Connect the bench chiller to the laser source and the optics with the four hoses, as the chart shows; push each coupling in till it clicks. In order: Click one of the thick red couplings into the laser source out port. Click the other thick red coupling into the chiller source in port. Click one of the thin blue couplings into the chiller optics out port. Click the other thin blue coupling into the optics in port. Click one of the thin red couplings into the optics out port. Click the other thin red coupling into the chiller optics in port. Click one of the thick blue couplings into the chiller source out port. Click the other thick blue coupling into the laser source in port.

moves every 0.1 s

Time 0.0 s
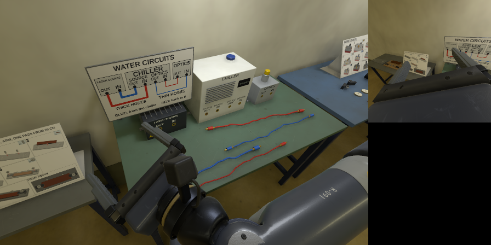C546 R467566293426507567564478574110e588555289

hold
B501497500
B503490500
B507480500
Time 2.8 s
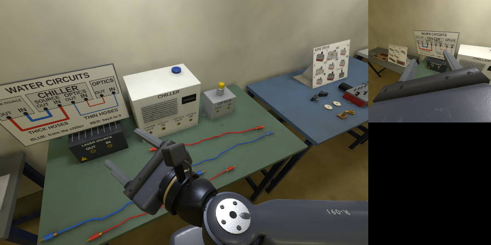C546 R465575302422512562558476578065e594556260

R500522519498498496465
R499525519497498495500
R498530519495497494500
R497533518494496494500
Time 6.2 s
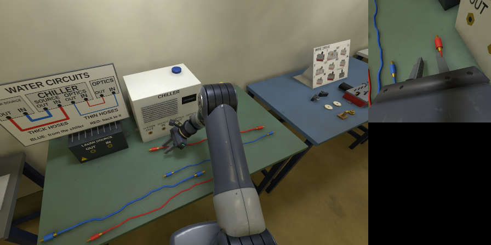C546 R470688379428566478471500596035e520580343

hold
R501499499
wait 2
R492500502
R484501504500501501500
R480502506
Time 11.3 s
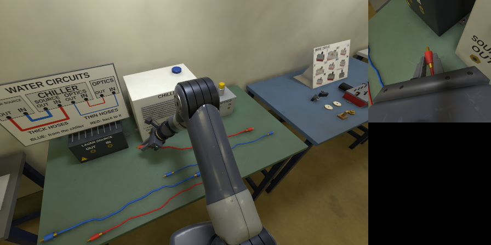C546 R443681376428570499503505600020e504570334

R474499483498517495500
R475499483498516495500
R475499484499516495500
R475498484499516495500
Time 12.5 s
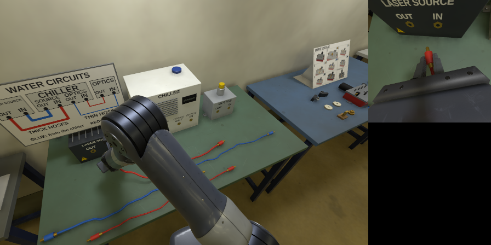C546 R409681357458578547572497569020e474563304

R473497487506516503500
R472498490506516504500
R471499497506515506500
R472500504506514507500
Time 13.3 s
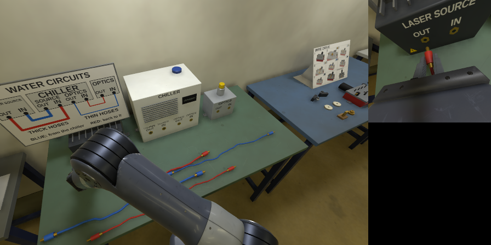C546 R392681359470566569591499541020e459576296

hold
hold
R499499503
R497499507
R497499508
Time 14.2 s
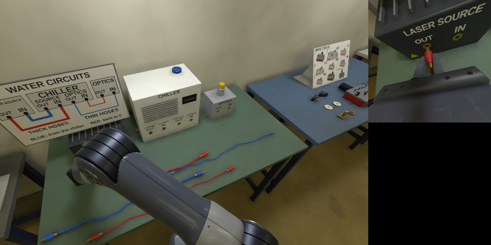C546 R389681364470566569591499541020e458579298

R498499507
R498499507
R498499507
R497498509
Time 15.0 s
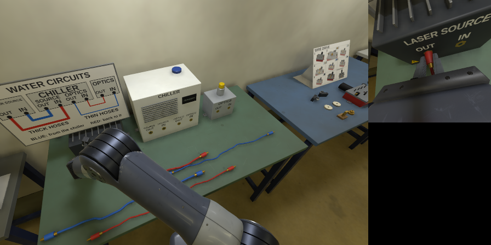C546 R387682369470567568591499541020e458582302

hold
R498498505
R500498501
R502498497
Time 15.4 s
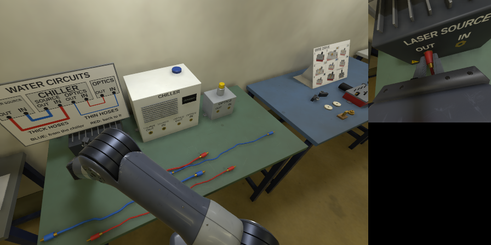C546 R387682368470566569591499541020e458582301

R504498495
R504498495
hold
hold
R502498498500500500500
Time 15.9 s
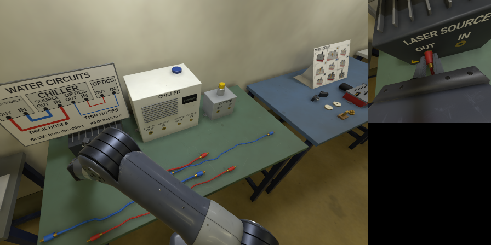C546 R387682368469566569591500541020e459581300

hold
R501498498
hold
R501499499
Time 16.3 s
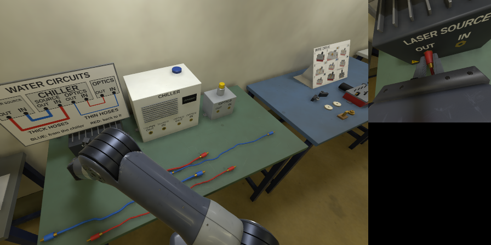C546 R387682368469566569591499541020e458581301

hold
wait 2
R501499499500500500516
hold
hold
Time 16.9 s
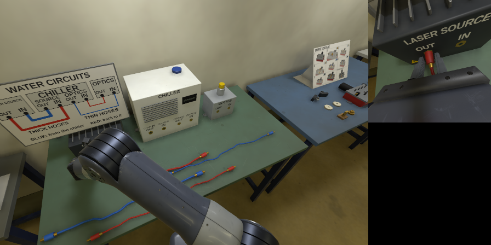C546 R387682368469566569591499541033e458582301

hold
R503496498
R508486495500502501500
R516477491500505501500
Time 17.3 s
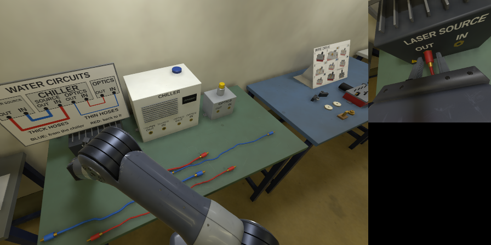C546 R388679367470566569592500540036e459579300

R532476491500510501500
R547481494499515500500
R554491498499518499500
R554499501499519498500
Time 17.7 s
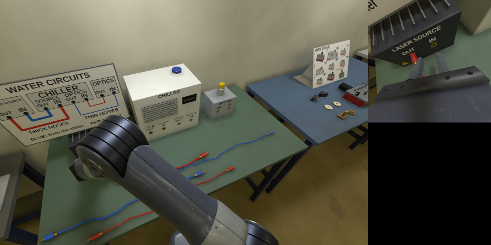C546 R406672365484566573598501521036e465568297

R555503503499519499500
R556504504499520499500
R556504504499519499500
R556504503499519499500
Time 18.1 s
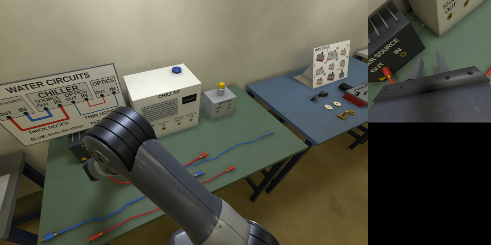C546 R429673366506567574600499493036e469564298

R557504503499520500500
R556504502500520500500
R556504502500519499500
R555504502500519500500
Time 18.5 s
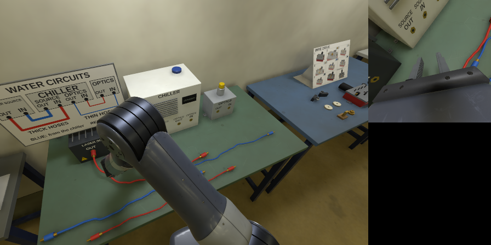C546 R454675367527568568593499464036e474562303

R556504501500519500500
R555503501500519500500
R556503501500519500500
R556504501500519500500
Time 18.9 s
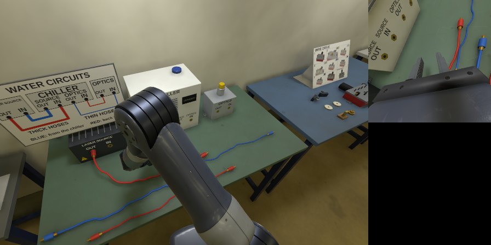C546 R478677368545568558579499439036e480561309

R555505501501519500500
R555506501501519500500
R553510502500519500500
R549515502500518500500
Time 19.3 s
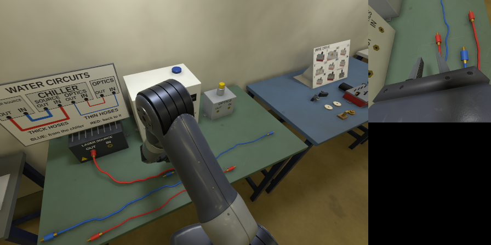C546 R502680369559568543559500419036e488562317

R537518502500514500500
R522517502500509500500
R510509502
hold
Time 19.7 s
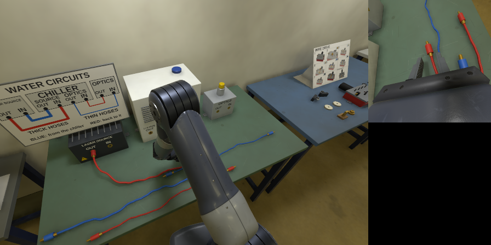C546 R513687370565568534546500411036e491567325

hold
R501500499500500500494
R508502503500498500500
R515504508500496501500
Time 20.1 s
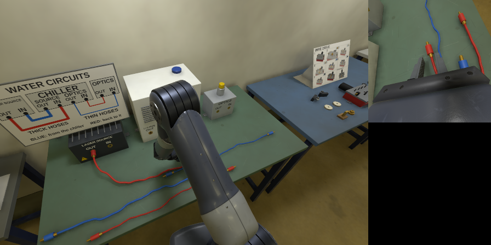C546 R514688371565568534547500412030e492568326

R519505510500495501500
R518506509500496500500
R512510506500497500500
R506514503
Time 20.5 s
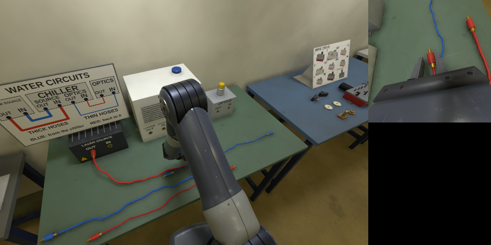C546 R521691374562569538552500415030e496569330

R503512501
R501507500
R501503500
hold
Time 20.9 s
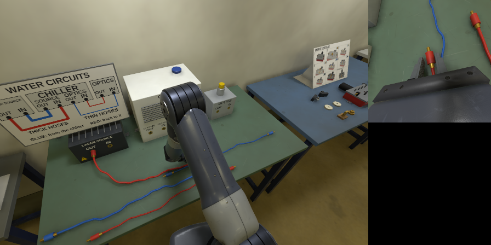C546 R521695375562569538552500415030e496573332

hold
R501500499500500500471
hold
hold
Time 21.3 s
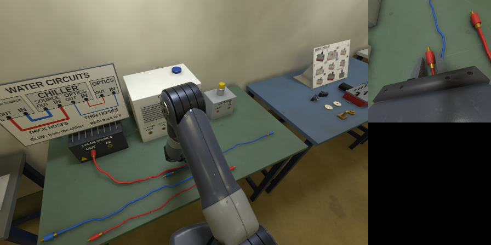C546 R521695375562568538552500415030e496573332

hold
hold
hold
hold
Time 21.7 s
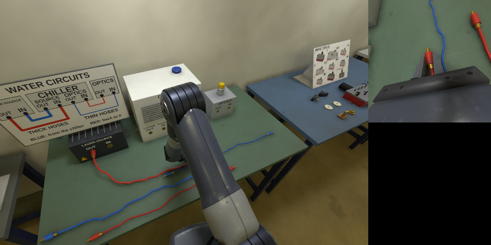C546 R521695375562569538552500415019e496573332

hold
R501497499
R501488499
R501478499
R501470499
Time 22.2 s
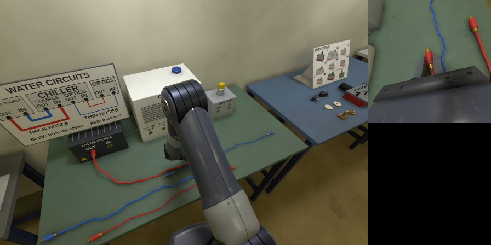C546 R521690375562569538552500415019e497569329

R501467499
R501478499
hold
hold
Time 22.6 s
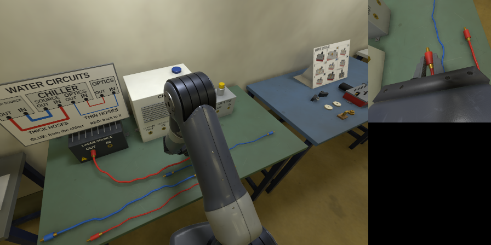C546 R521681375562569538552500415019e499562325

hold
hold
hold
R500499499
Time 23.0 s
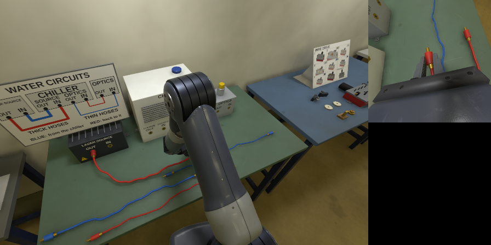C546 R521681375562568538552500415019e499562325

R496499501499497501500
R491499503498493501500
R485500506497488502500
R480500507496484503500
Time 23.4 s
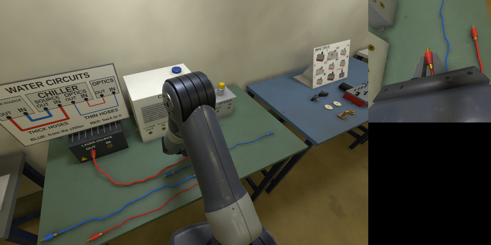C546 R516681377555571543563498423019e499561324

R478500507495482503500
R478500507494482504500
R479500507493483505500
R480500506493483506500
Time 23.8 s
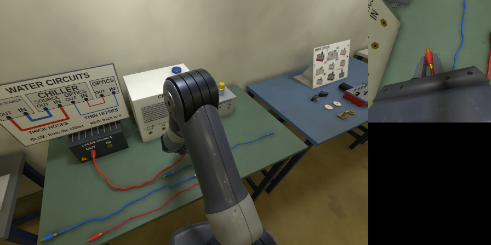C546 R506682380538579549582496443019e500558321

R480500506494483507500
R481500505494484508500
R481500505495483508500
R482500505496483508500
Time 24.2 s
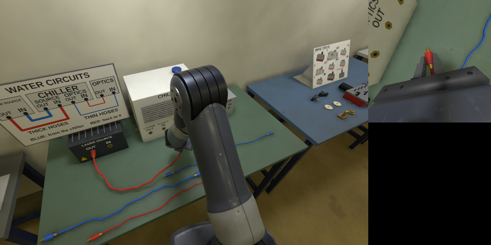C546 R497682383516585549594502466019e503555320

R482499504496483509500
R483499505498484509500
R483499505500484510500
R483500505500484510500
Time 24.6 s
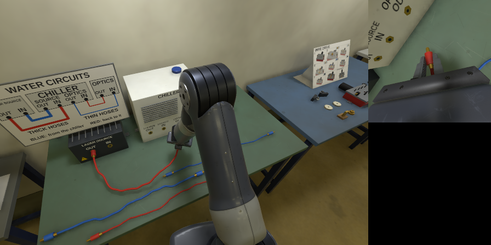C546 R489682385492587549598515490019e508555321

R483500506502484510500
R483499507504484509500
R483498507507485509500
R484498509509486509500
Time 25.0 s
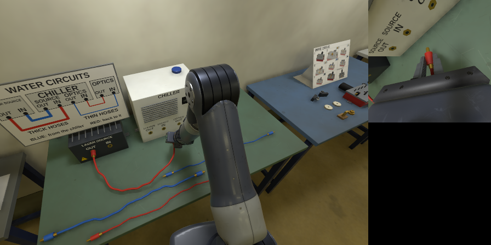C546 R481682389469580551595528514019e511557324

R484499512511486507500
R484499514513487506500
R486500516513490504500
R488500516511492502500
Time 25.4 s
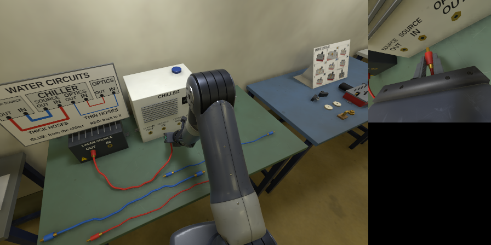C546 R474682396454567558589530536019e511563330

R493500510506496501500
hold
hold
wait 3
R501500498
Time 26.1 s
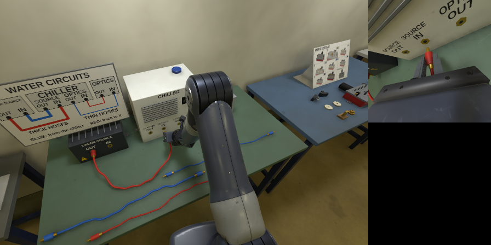C546 R473682398452565559588529538019e511565332

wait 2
R500499499
hold
R500498500
R499497504
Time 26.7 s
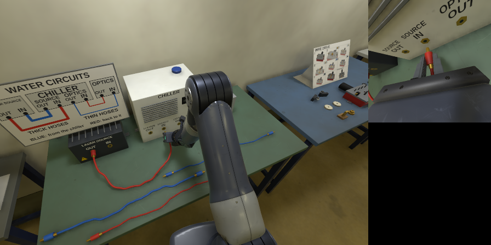C546 R473682398452565559588529538019e511565332

R497496507
R496497507
R497498507
R498499506
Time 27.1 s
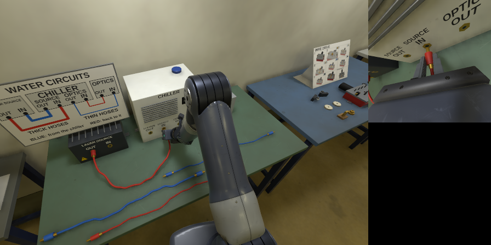C546 R472681401452565559588529538019e510565332

R498499506
R497499506
R496499508
R495500510
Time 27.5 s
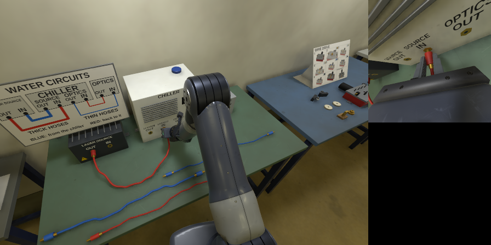C546 R470681404453565559588529538019e509566333

R495500510501499500500
R495500512
R493500514
R494500511
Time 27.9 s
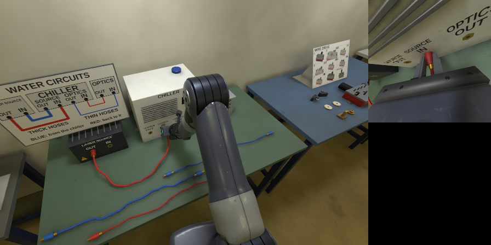C546 R469681407452566558587529539019e509568334

R495499510
R497499506
R499499502
R500499498
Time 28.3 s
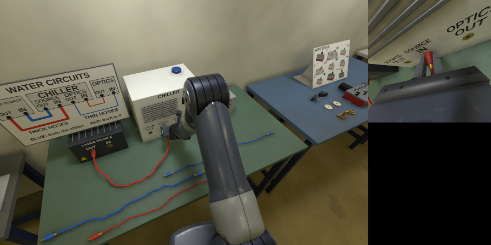C546 R470681406452566558587529539019e509567333

R501499495
hold
R502499495
hold
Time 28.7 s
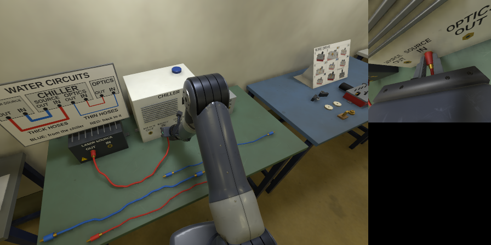C546 R470681405452565559588529539019e509567333

hold
R501499499500500500500
hold
hold
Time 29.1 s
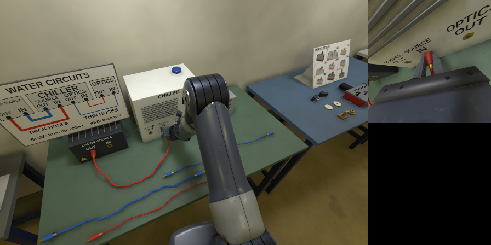C546 R470681406452565560588529539019e509567333

R501499498
R501499499
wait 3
R501499499500500500514
hold
hold
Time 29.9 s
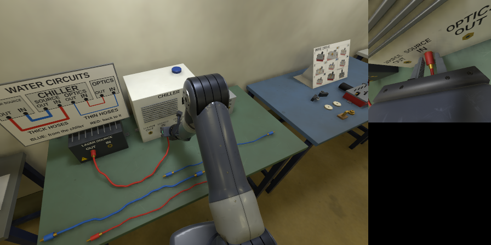C546 R470681406452565559588529539033e509567333

hold
R501497498
R503487492501497500500
R506479485502494499500
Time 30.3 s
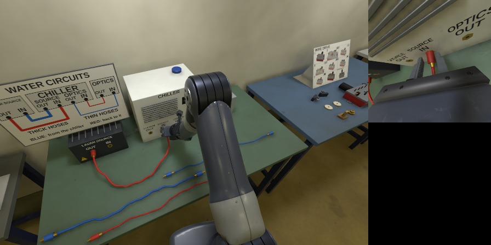C546 R471678403451564559587528542033e510565332

R508480481504489498500
R508486479505485498500
R508492479504483497500
R507496479504482497497
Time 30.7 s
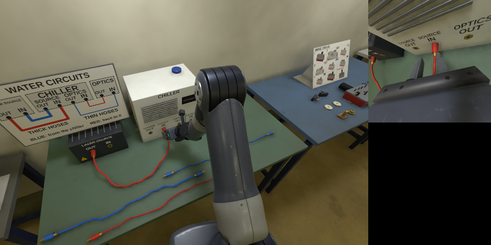C546 R474673395441563551576521562033e516559328

R507498480504482498500
R508500480503482498500
R507501479502482498500
R507502479503482498500
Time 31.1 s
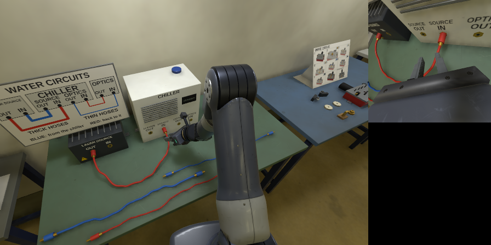C546 R476673386431563536557515581030e521558329

R508503479503482498500
R508503480502482498500
R508503480502482498500
R508504480503482498500
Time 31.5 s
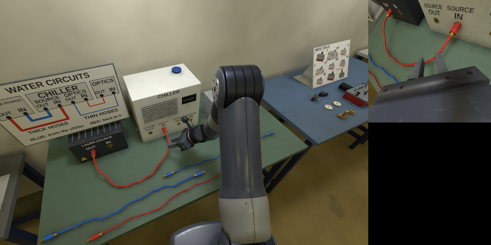C546 R480674377426564519533510594030e526559330

R508504480503482498500
R508504479502482498500
R508505479502482499500
R508505480503482499500
